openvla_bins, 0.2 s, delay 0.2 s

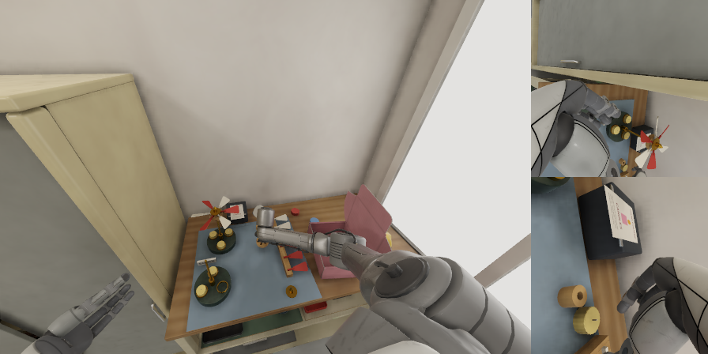R 0 234 989, 41 47 79, -68 -42 60, 33, tips 13 16 134, 16 84 135, 7 47 80, -11 44 72. L -321 235 391, 41 -50 76, 50 -57 -65, 104, tips 9 10 133, 25 -112 135, 6 -113 135, -11 -113 131. Base. Camera 1626, 0 -83 -56

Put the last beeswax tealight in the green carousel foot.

128 128 128 129 129 128 81 128 128 128 128 128 128 128 128 128 128 128 128 128 128 128 128 128 128 255 128 128 128 128 128 128 128 128 128 128 128 128 128 128 128
